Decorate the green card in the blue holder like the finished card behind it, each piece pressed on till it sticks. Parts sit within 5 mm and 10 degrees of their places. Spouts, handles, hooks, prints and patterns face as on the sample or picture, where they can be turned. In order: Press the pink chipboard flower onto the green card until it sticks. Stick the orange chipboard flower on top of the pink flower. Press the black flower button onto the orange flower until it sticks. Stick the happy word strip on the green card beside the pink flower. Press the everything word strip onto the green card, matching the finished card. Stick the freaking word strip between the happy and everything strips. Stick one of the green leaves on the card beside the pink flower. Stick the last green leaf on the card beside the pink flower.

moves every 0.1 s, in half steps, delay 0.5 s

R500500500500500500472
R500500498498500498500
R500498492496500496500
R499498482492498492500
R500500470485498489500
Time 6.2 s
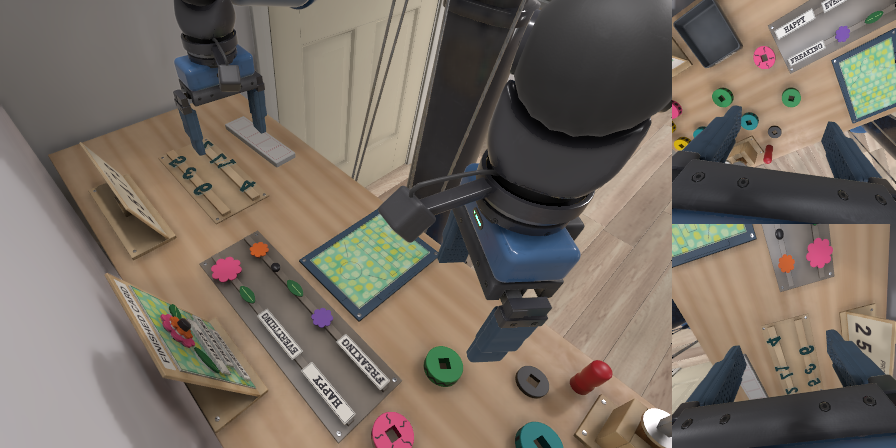C548 R460593375500600499420499440094e498547446 L534580296500600499493501600094e572545363

R500502460479498483500
R497500452475496479500
R497500448473496477500
R497500446473496477500
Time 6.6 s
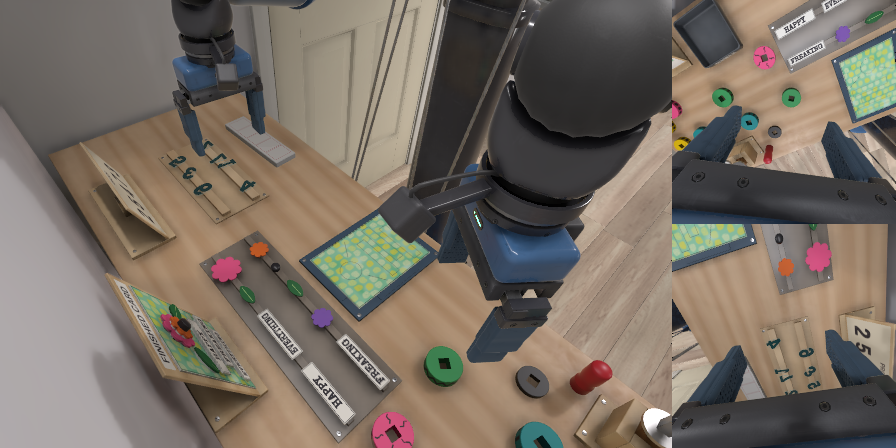C548 R460593373503600495420500440078e497547445 L534580295499600499493501600094e572545363

R497498446473496477500
R497498448471498478500
R497500448471498478500
R497500448473496479500
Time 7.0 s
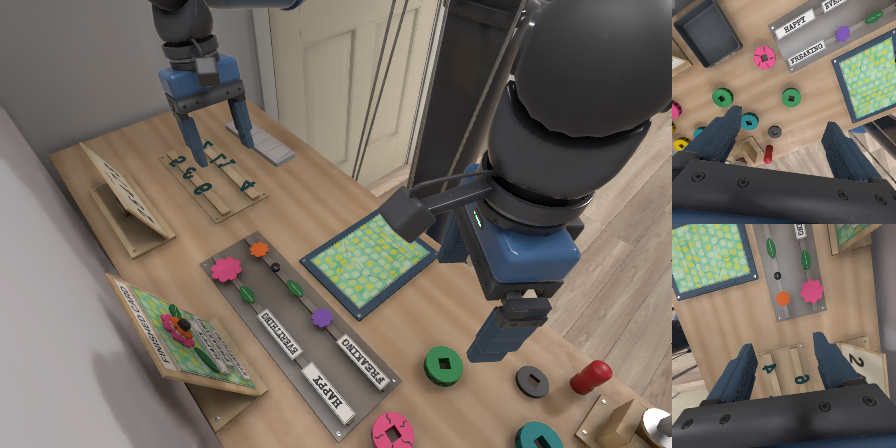C548 R460593363518596478422501438066e494546442 L534581295499600499493501600094e572545363

R497500452475496481500
R498500460479498483500
R499500472483500487500
R499498482490500493500
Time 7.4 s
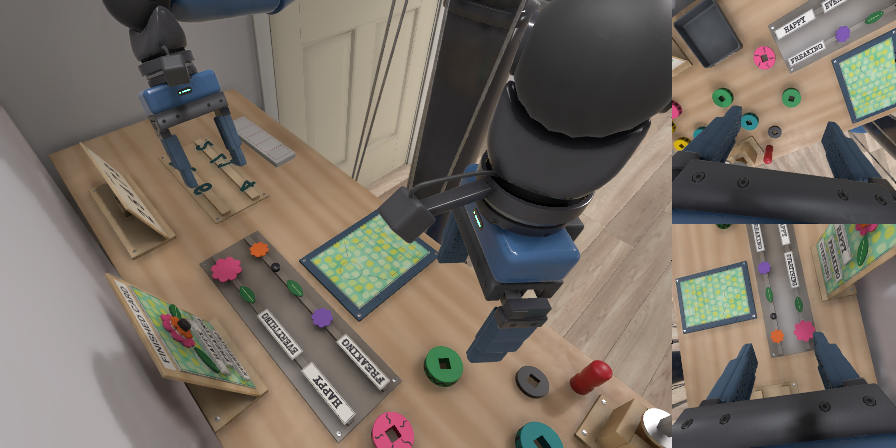C548 R460593351535584459423501436066e489545438 L534581295499600499493501600094e572545363

R499498490494500496500
hold
hold
hold
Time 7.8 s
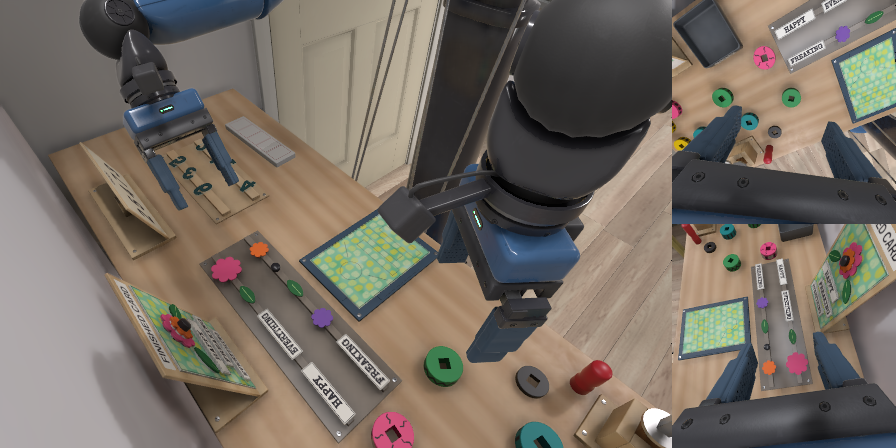C548 R459594342546572448425500434066e484542433 L534581295500600499493501600094e572545363

R500504502 L500502500
R500514500e498514498 L500514500e500514500
R500528500e498530498 L500528502e500532500
R500540500e500540498 L500540502e500540500
R500550500e498540498 L500548500e502542502
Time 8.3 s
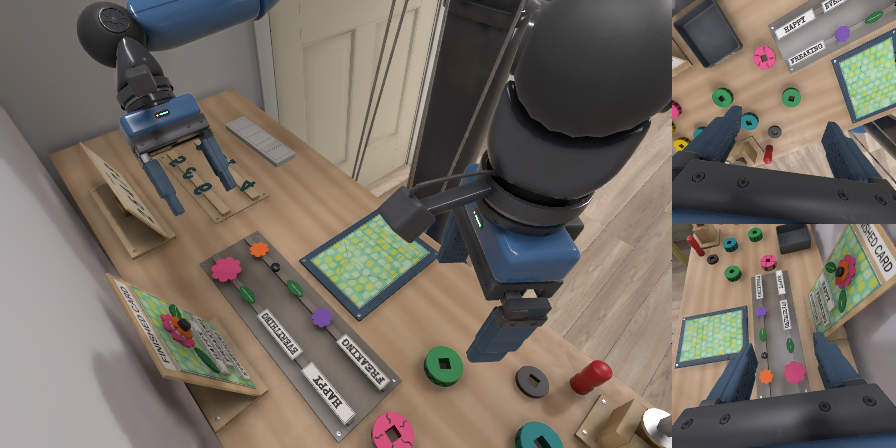C548 R459593341547569446425500434066e483542433 L534581296499600499493501600094e572545363

R500548500e498540498 L500548500e502542502
R500540500e500540498 L500542500e500540500
R500538500e500540500 L500538500e500540500
R500538502e500540500 L500538500e500540500
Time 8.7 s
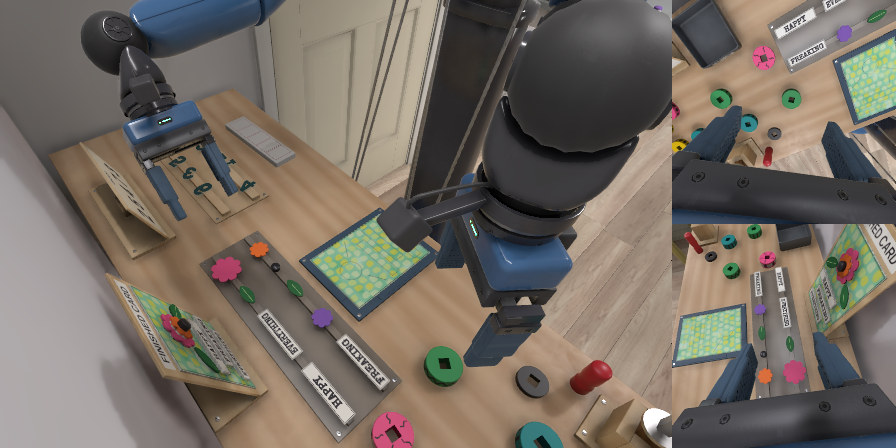C548 R459599341547569446425500434066e483548433 L534586296500600499493501600094e572550363

R500540502e500540500 L500540500e500540500
R500540500e500540498 L500538500e500540500
R502538500e500540498 L500538500e500540500
R502538500e500538498 L500538500e500540500
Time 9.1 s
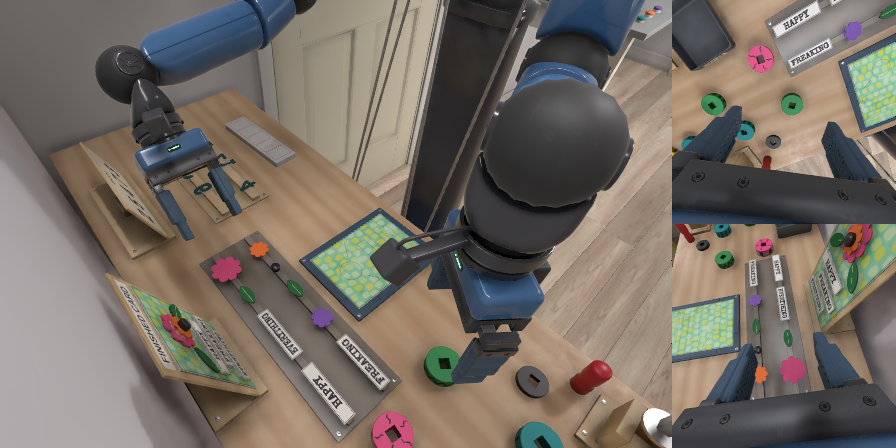C548 R459608341547569446425500434066e483556432 L534596296500600499493501600094e572559363

R500538500e500538498 L500538500e500540500
R500532500e500540500 L502532500e500540498
R500522502e500538502 L500522500e498536496
hold
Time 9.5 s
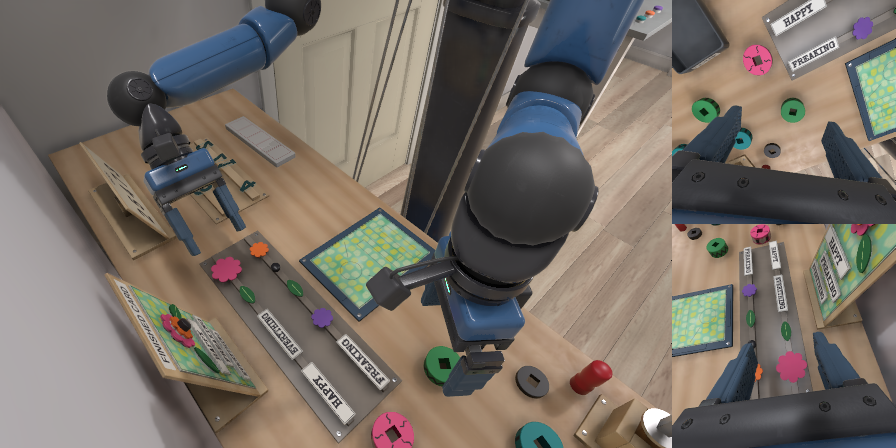C548 R459618341547569446425500434066e483565433 L534605296500600499493501600094e572568363

R500500500
hold
hold
hold
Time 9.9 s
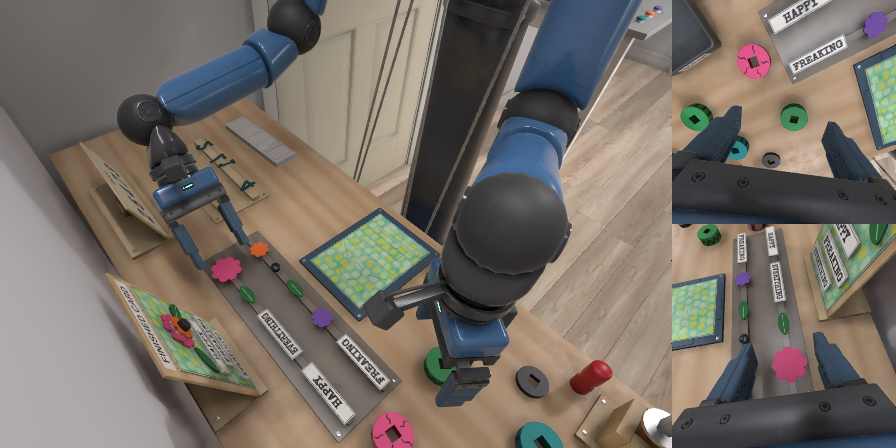C548 R459625341547569446425500434066e483574433 L534612295499600499493501600094e572577363

R500512500
R500524500502498500500
R500532500
R500534500500500500500
